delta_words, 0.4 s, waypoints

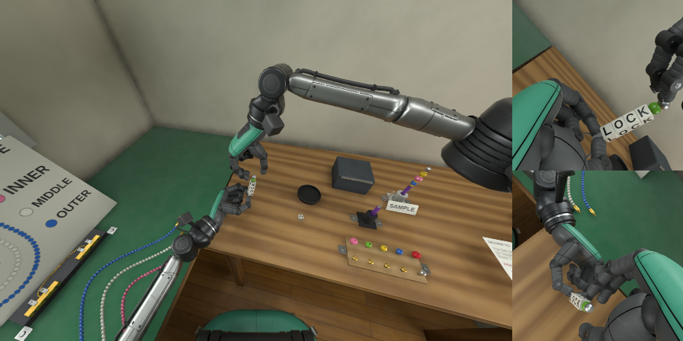R -5 325 307, 30 95 -3, -96 30 1, 29, tips 15 24 125, 24 69 125, 7 69 126, -10 40 66, -21 39 59. L -13 423 305, 97 0 26, 26 -1 -97, 0, tips 18 -36 106, 19 -56 108, 7 -44 66, -10 -42 59, -21 -41 53. Base. Head 0 38. Camera 1281, 0 72 69, 100 0 0

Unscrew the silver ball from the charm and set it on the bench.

R left 1 down 1 away 2 tipnear 7 cw 49 tipright 1 close 1t500500500i500500500m500500500r500499499l500500499 L right 1 near 1 cw 1t501496498i500502499m500500500r500500500l500500500 B500500500
